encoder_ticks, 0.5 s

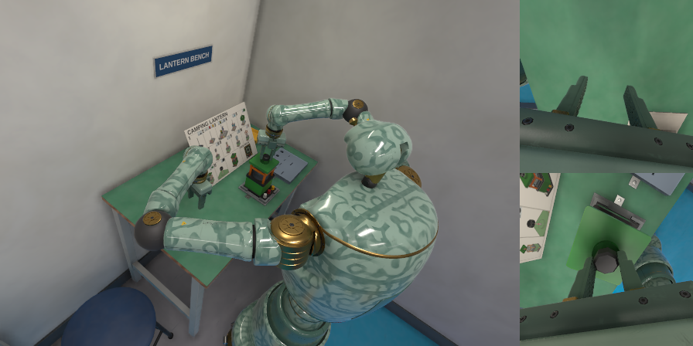R joints 116 14 -115 84 137 -86 117, 518 -57 207, 0 1 -100, -50 -87 -1, 33. L joints 85 58 -83 108 117 -108 5, 460 292 144, 0 0 -100, 98 19 0, 54. Torso joints 322. Base. Camera -117 578 923, 53 -52 -67, -54 -82 20
3372,2209,740,2998,3603,1065,3380,33,3012,2713,1108,3280,3380,824,2103,54,322,0,0,2048

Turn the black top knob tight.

3419,2185,662,2996,3650,1130,3703,28,3013,2712,1108,3280,3380,823,2104,54,322,0,0,2048
